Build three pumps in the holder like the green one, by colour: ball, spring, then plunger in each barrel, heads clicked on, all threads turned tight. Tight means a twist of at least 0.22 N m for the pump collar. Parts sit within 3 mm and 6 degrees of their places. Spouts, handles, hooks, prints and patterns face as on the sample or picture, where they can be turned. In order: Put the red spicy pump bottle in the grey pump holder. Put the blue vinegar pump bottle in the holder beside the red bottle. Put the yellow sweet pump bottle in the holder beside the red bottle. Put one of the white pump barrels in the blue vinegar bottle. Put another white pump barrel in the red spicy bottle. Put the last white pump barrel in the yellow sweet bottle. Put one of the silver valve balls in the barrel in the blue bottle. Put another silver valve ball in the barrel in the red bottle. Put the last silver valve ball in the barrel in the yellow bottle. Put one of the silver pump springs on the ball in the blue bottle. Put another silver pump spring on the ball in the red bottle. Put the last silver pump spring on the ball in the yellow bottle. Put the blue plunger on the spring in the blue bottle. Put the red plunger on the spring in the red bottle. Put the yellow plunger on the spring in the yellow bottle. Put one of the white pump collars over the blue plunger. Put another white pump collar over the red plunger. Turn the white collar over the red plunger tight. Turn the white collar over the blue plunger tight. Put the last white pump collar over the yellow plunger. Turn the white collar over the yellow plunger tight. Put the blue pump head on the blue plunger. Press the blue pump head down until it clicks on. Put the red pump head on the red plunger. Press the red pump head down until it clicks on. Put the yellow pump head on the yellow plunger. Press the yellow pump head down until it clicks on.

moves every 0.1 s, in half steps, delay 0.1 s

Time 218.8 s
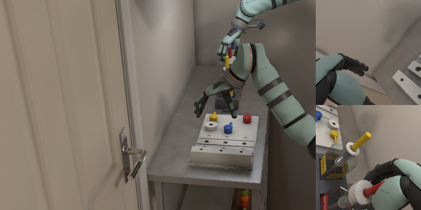C526 R556670687501600502406501467036t513516604i520564605m505564605e646603701 L531660556500600499596500470081t513510603i518411604m503411605e594663511

R504498498498580502500t501512498i499493499
R502498498498580500500t501513498m500493499
R502498500500584500500
R502498500500590500500e463490474
R502498500500598500500
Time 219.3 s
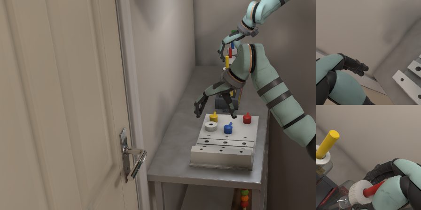C526 R556670687500600499410501545035t513516604i520564605m505564605e641592697 L530660556500600499596500470081t513510603i518411604m503411605e594663511

R502498500502602500500
R502498500502602500500e433498440
R502498498502602498500
R502498498500602498500
R502498498500602498500
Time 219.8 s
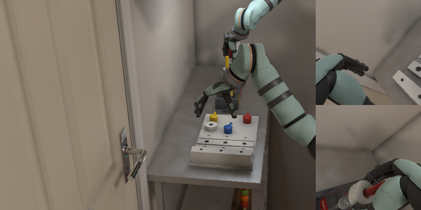C526 R556670688499600500495500600036t512516604i520564605m505564605e625592682 L530660555500600499596500470081t513510603i518411604m503411605e595662511

R504498498500602498500
R504498494500590498500
R504498494500550500500
R504498496500514500500
Rt503513498
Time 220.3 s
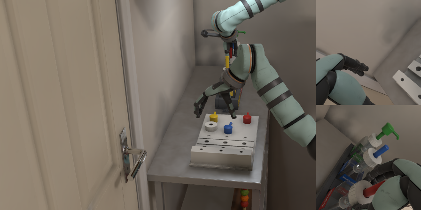C526 R556670687500600500545500589036t512516604i520564605m505564605e616599668 L530660555500600499596500470081t513510603i518411604m503411605e595663510

R506498500500500500500
hold
Rt501507499i499496500m500496499
R502498500500498500500t499501500i500499500m500499500
R504498500500496500500t499499500i500501500m500501500
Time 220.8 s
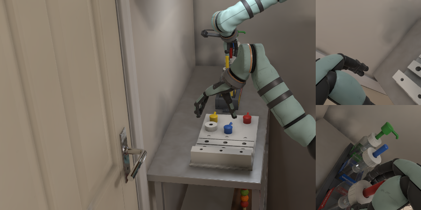C526 R556670687500600500545500589037t514515605i520564605m505564605e616599668 L530660555500600499596500470081t513510603i518411604m503411605e595663510

R504498500500494500500t499499500i500502500m500502500
R504496500500484500500t499499500i500503500m500503500
R504496500500466500500t500498500i500503500m500503500
R504496502500444500500t500495500i500504500m500504500
R504496502500424500500t500496500i500502500e533470552
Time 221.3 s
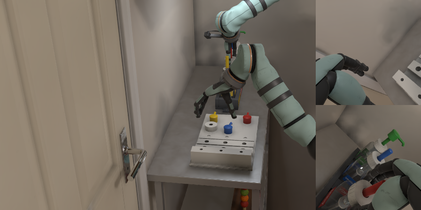C526 R556670687500600500511500599046t513511605i520569605m505569605e619595674 L530660555500600499596500470081t513510603i518411604m503411605e595663510

R502496502500412500500
R502496500498408500500
R502496500498408502500
R502498502498408502500
R502498500500408500500e553506549
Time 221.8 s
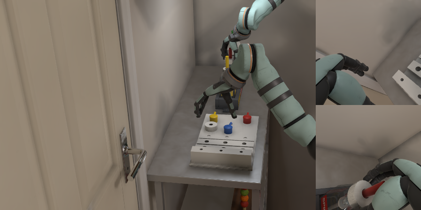C526 R556670687501600500430500572048t513509605i520569605m505570605e634591691 L530660556500600499596500470081t513510603i518411604m503411605e595663511

R502498500500408500500
R502496500498410500500
R504496502498416500500e531504522
R502498502498422502500
R498496502498424502500e521548517
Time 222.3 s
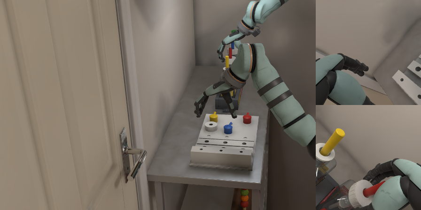C526 R556670687501600501400501505048t513509605i520569605m505570605e644593699 L530660556500600499596500470081t513510603i518411604m503411605e594663511

R498496500498424502500e521584517
R502498502498418500500
R504498502500412500500
R502498498500424502500
R502498496500450502500t500501500i500499500m500499500
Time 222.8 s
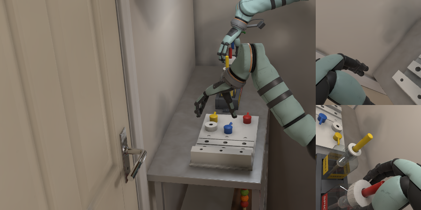C526 R556670687500600500427500432048t513509605i520569605m505570605e643611698 L530660556500600499596500470081t513510603i518411604m503411605e594663511

R502498496500474500500t500506500i500495500m500495500
hold
Ri500495500m500495500
Rt500504500i500495500m500495500
R502496500500510500500t500499500i499500500m500499500
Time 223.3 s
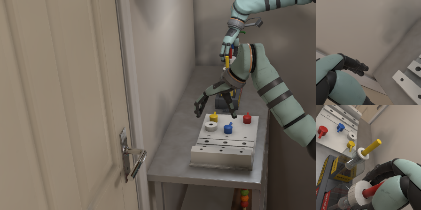C526 R556670687500600500432500427038t513513605i521564605m505564606e641613697 L531660556500600499596500470081t513510603i518411604m503411605e594663511

R502498498500526500500t500506499i499499500m500498499
R502498500502552500500t501512498i499496500m500495499
R502498500502580500500t501516497i499493499m500493498
R504498498500592500500t502514497e513422511
R504498498500586500500t502515497i499491498m500491497
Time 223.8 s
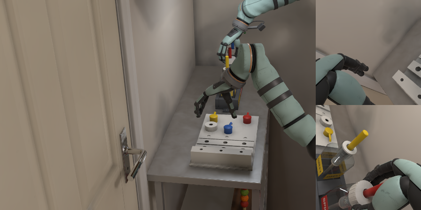C526 R556670687501600501403501475036t512516604i520564605m506564605e647602701 L531660556500600499596500470081t513510603i518411604m503411605e594663511

R504498498500582500500m499491498
R502498498500584500500
R502498500500588502500i499492499e469484478
R502498502500594502500
R502496500500600500500
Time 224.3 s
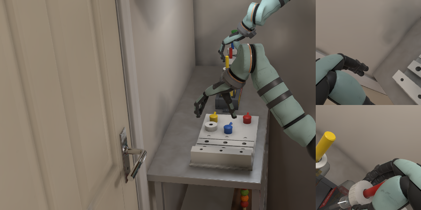C526 R556670687500600499416500554035t512515604i520563605m505563605e640592696 L530660556500600499596500470081t513510603i518411604m503411605e594663511

R502498500502602498500e433500444
R502498498502602498500
R502498498502602498500
R502498498500602498500e430514418
R504498498500602498500
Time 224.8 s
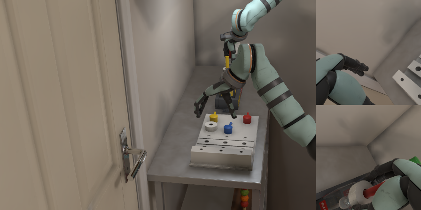C526 R556670688500600500507500600035t513515604i520563605m505563605e623593679 L530660555500600499596500470081t513510603i518411604m503411605e594663511

R504498496502600500500
R504498494500566500500
R504498496500524500500
hold
hold
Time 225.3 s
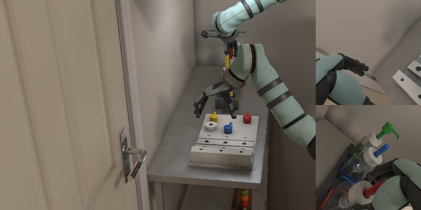C526 R556670687500600500545500589035t513515604i520563605m505563605e616599668 L530660555500600499596500470081t513510603i518411604m503411605e595663511

hold
hold
Rt501509499i500495499m500495499
Rt500502500i500499500m500499500
R504498500500496500500t500499500i500501500m500501500
R504496500500488500500t500499500i500502500m500502500
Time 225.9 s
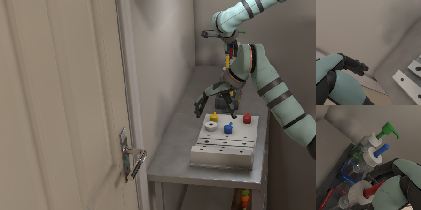C526 R556670687500600500544500590038t513514605i520564605m505564606e616599668 L530660555500600499596500470081t513510603i518411604m503411605e595663511

R504496500500472500500t500498500i500502500m500502500
R502496502500454500500t500498500i500503500m500503500
R502496502500432500500t500496500i500504500m500504500
R504498500498416500500
R504496500498408500500e549480563
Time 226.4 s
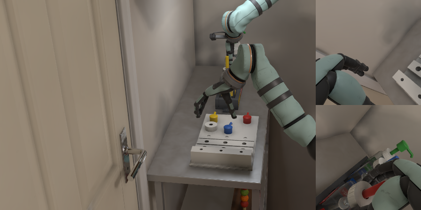C526 R556670687500600500493500600046t513510605i520568605m505569606e623593680 L530660555500600499596500470081t513510603i518411604m503411605e595663511

R504496500500408500500m501501500
R502498500500408500500
R502498502498406500500
R502498502498408502500e555504547
R502498500498408502500
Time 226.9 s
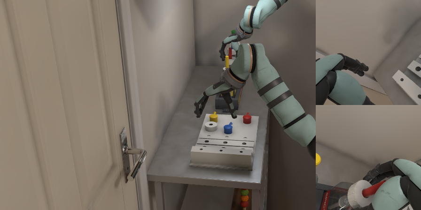C526 R556670687501600500413500549048t513509605i520569605m506569606e638591695 L530660556500600499596500470081t513510603i518411604m503411605e595663511

R502498500498414500500
R502496502498420500500
R500496502500424500500
R500496502500424502500e517564517
R500498500498420502500
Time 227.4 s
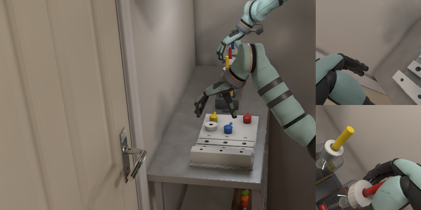C526 R556670687501600501402501482048t513509605i520569605m506569606e646598701 L530660556500600499596500470081t513510603i518411604m503411605e594663511

R502498502498414500500
R502498498500416502500
R502498496500440502500
R502496496500466500500t500504500i500496500m500496500
R504496496500484500500t500505500i500495500m500495500
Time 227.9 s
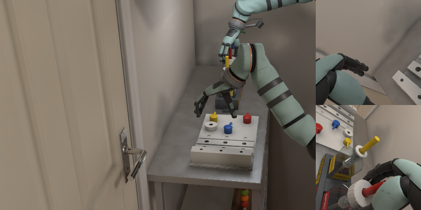C526 R556670687500600500430500428046t513510605i520568605m506569606e641612697 L530660556500600499596500470081t513510603i518411604m503411605e594663511

Rt500505500i500495500m500495500
Rt500505500i500495500m500494500
R502498500500506500500t500504500i500495500m500495500
R502498500500520500500t500504499i499498499m500498499
R502498500500538500500t501510498i499497499m500496498e519478515
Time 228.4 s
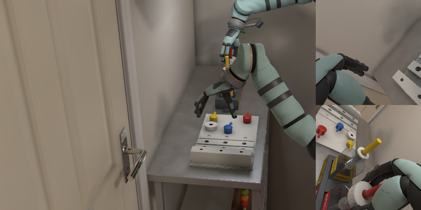C526 R556670687500600500427500432037t512513605i520563605m506563606e642612698 L530660556500600499596500470081t513510603i518411604m503411605e594663511

R502498500502562500500t502516497i499494499m499493498
R502498500502578500500
R504498498500580500500t502515497i499492499m499491498
R504498498498578500500
R502500498498576500500
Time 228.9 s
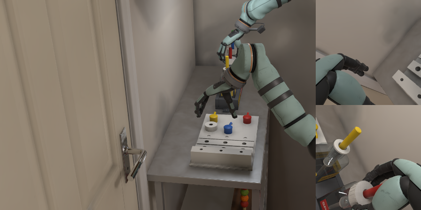C526 R556670687501600500400501500035t513515604i520563605m505564605e645596700 L530660556500600499596500470081t513510603i518411604m503411605e595663511

R502500498500576500500
R502498500502580500500
R502498502500584500500e462492472
R502498500500564500500
R502498500502530500500
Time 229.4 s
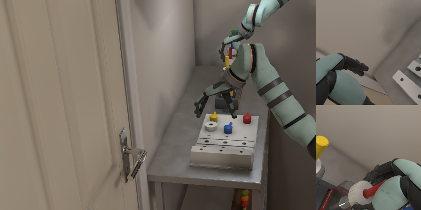C526 R556671687500600499419500559035t513515604i520563605m505563605e638591694 L530660556500600499596500470081t513510603i518411604m503411605e594663511

hold
hold
R504498500500502500500
R504498498500516500500t501522495i499488498m500488497
R502498498500530500500t502526493i498486497m500486496
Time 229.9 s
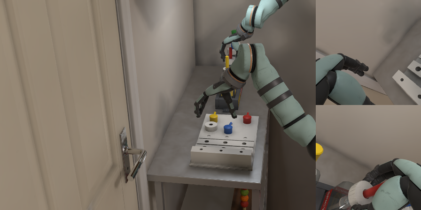C526 R556671687500600500425500566035t513515604i520562605m505563605e637591693 L531660556500600499596500470081t513510603i518411604m503411605e594663511

R502498500500544500500t502527493i498486497
R502498498500548500500t503528492
R502498498500532500500
hold
hold
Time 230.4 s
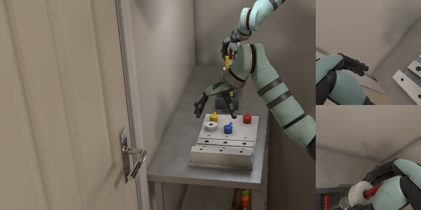C526 R556671687500600500448500585034t511515604i520562605m505563605e631591689 L530660555500600499596500470081t513510603i518411604m503411605e594663511

hold
R504498500500514498500
R504498500500530498500
R502498498500536500500
R502498498500534500500
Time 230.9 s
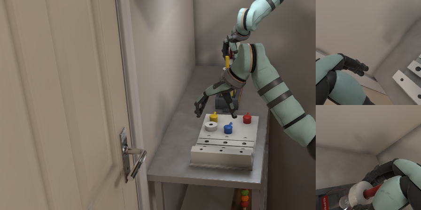C526 R556670687500600500464500593034t511516604i520562605m505563605e628591685 L530660556500600499596500470081t513510603i518411604m503411605e594663511

R502498500500520500500
R504498500
Rt506527492i498486497m500485495
hold
R502498500500502500500
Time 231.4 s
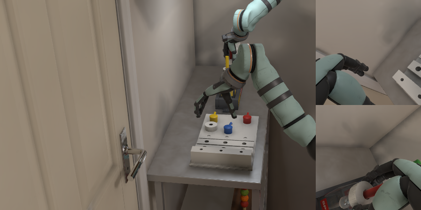C526 R556671687500600500472500596034t511515604i521562605m505563605e627591684 L530660556500600499596500470081t513510603i518411604m503411605e594663511

R502498500500516500500
R502498500500530500500
R502498498500534500500
R504498498500532500500
R504498500500520500500
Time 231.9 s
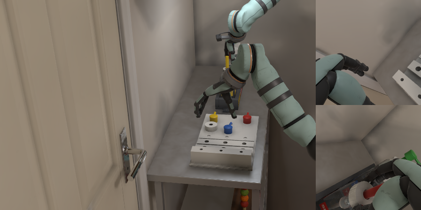C526 R556671687500600500496500600034t510516604i521561605m505563605e623593679 L530660555500600499596500470081t513510603i518411604m503411605e594663511

Rt508526493i497487497m500486496
Rt509525493i497488497m500487496
Rt509524494
Rt508523494i498489497m499488496
R502498500500506500500t507522494
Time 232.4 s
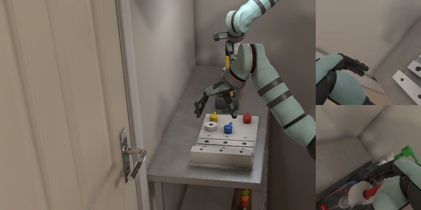C526 R556671687500600500499500600034t511515604i520562605m506563605e622593679 L530660555500600499596500470081t513510603i518411604m503411605e594663511

R502498500500524500500t507523494
R504498498500534500500t508525493i498487497m499487496
R504498498500522500500t510528492i497487497m499486495
Rt512528492i497487497m499485495
Rt513528492
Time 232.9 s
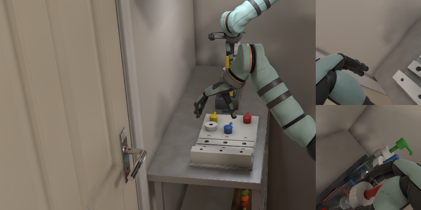C526 R556671687500600500514500599034t508516604i521561605m506563605e620594675 L530660555500600499596500470081t513510603i518411604m503411605e594663511

Rt513527492
Rt509518496i498491498m499490497
Rt502504500i499498500m500498500
Rt500499500i500501500m500501500
Rt500499500i500502500m500501500
Rt501499500i500502500m500502500
Rt501498500i500502500m500502500
Rt502493500i499507500m500506500
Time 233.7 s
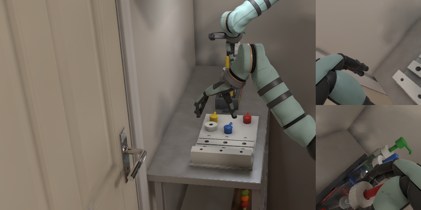C526 R556671687500600500515500599039t507513604i522564605m506565606e620595675 L530660555500600499596500470081t513510603i518411604m503411605e594663511

Rt503494500i499508500
Rt504496500i499505500m499503500
Rt503499500
Ri499500500
Rt501501500
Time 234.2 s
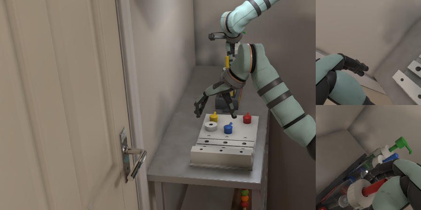C526 R556671687500600500515500599050t512508604i520571605m505570606e620595675 L530660556500600499596500470081t513510603i518411604m503411605e594663511

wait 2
R504470500
R504446500
R502436500e502462496
R502436500500498500500
R504450502500486500500
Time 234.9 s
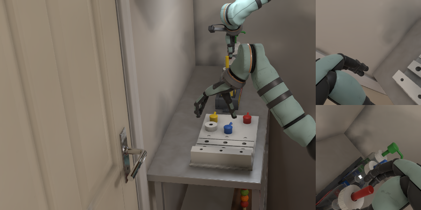C526 R556658687500600500515500599050t512508604i520571605m505570606e622586676 L530660556500600499596500470081t513510603i518411604m503411605e595662511

R506470508500474500500
R505480516500468500500
R507488520500466500500
R507492520500464500500
R507492518500464500500
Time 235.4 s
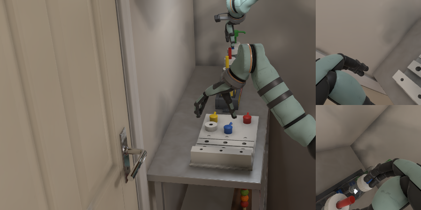C526 R557653691500600500484500599050t512508604i520571605m505570606e629582684 L530660556500600499596500470081t513510603i518411604m503411605e595662511

R507492516500464500500
R507494516500466500500
R507496518500466500500
R505498518500464502500
R505498516500464502500
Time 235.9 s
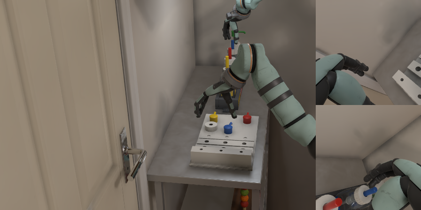C526 R558653696500600501455500589050t512508604i520571605m505570606e638583693 L530660556500600499596500470081t513510603i518411604m503411605e595662511

R507498516500464500500
R507498516500466500500
R505498516498466500500
R505498516498464500500
R507498516500464500500
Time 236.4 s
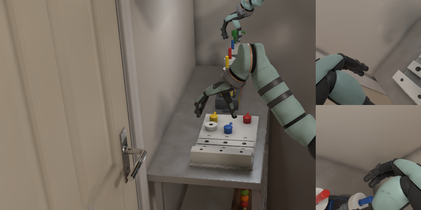C526 R559653701500600500425500566050t512508604i520571605m505570606e647586699 L530660556500600499596500470081t513510603i518411604m503411605e595662511

R507498518500464500500
R505500518500464500500
R505500518500464502500
R507500518500466502500
R507504518500466500500
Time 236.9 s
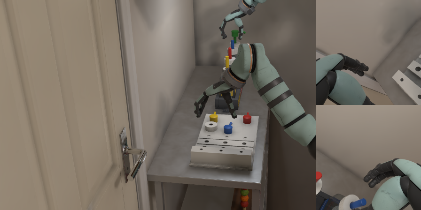C526 R560654706500600500408500540050t512508604i520571605m505570606e653589703 L530660556500600499596500470081t513510603i518411604m503411605e595662511

R507504520500468500500
R505502510500480500500
hold
R500496498
hold
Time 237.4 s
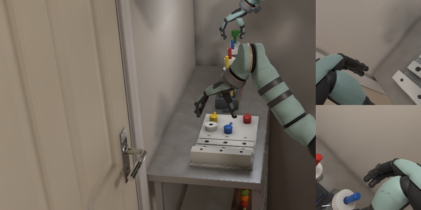C526 R561655709500600500403500522050t512508604i520571605m505570606e655591704 L530660556500600499596500470081t513510603i518411604m503411605e595662511

R502500496
R502516498e492504498
R502534498e490514497
R502544498e488522497 Le496498496
R502544498
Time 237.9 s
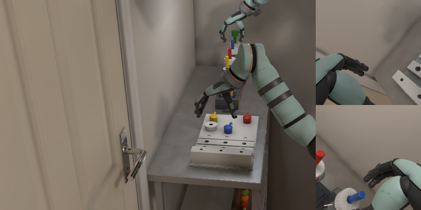C526 R561661709500600500403500522050t512508604i520571605m505570606e654594704 L531660556500600499596500470081t513510603i518411604m503411605e594663510

R502534498
R502526498
R504512498
R502500498
hold
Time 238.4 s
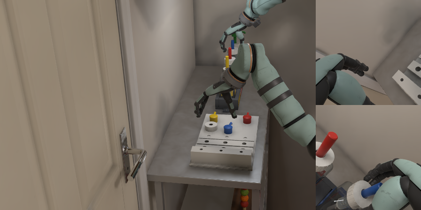C526 R561668709500600500403500523050t512508604i520571605m505570606e652597704 L530660556500600499596500470081t513510603i518411604m503411605e594662510

Rt501504500i500497500m500497499
Rt501509500i500491500m500491499
Rt501502500i500499500m500499500
Rt500507500i500498500m500497500
Rt501512498i500496499m500496499
Rt501516497i499492499m500493498
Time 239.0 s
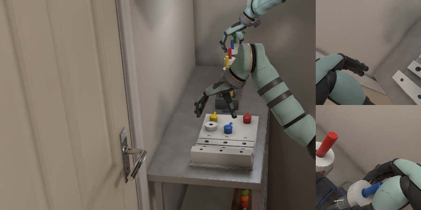C526 R561668709500600500403500523037t513516604i520566605m505565605e652597704 L530660556500600499596500470081t513510603i518411604m503411605e594662510

Rt501513498m500493498
Rt501513498i499492499m500492498
hold
Rt501514497
Rm500493499
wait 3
R500494496
hold
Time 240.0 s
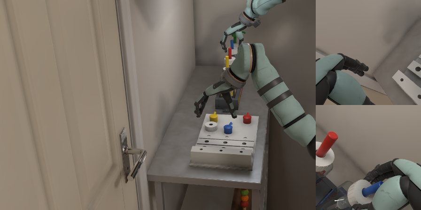C526 R561668709500600500403500523036t512516604i520565605m505564605e652597704 L530660556500600499596500470081t513510603i518411604m503411605e594662510

hold
hold
R504500498500516500500
R504502498500534500500
R502500498500560500500
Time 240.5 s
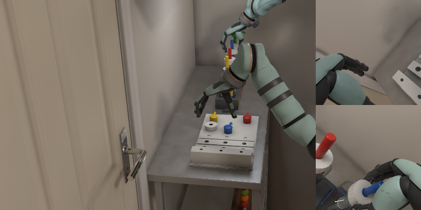C526 R561669709500600500408501540036t512516604i520565605m505564605e651596703 L531660556500600499596500470081t513510603i518411604m503411605e594662510

R502500496500582500500
R500500498500592500500
R500498498502594500500t503514497e436496460
R502500498502596498500
R502500498500594498500
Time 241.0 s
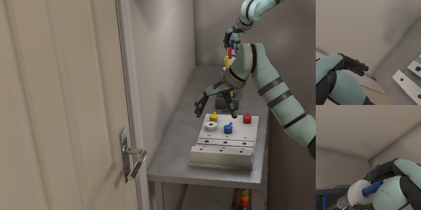C526 R561669709500600500472500596036t512516604i520564605m505564605e638594695 L530660556500600499596500470081t513510603i518411604m503411605e594662510

R502498498500594500500
R502500498502594500500
R504500498500590498500
R504500498500586498500
R502500498500558500500
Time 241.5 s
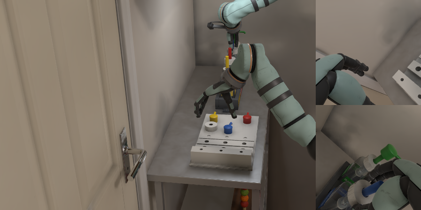C526 R561669709500600500548500588036t512516604i520564605m505564605e621603677 L530660555500600499596500470081t513510603i518411604m503411605e594663510

R504500496
hold
hold
hold
R502498498t503512498i499494500m500494499
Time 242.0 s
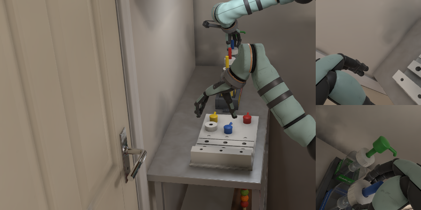C526 R561669709500600500556500583036t513516604i520565605m505564605e619605674 L531660556500600499596500470081t513510603i518411604m503411605e594663510

R502496498500498500500t501505500i500497500m500497500
R504496500500494500500t500499500i500500499m500501500
R504498500500490500500i500501500
R504496500500474500500t500499500i500502500m500502500
R504494500498454500500t500498500i500502500m500502500e528464542
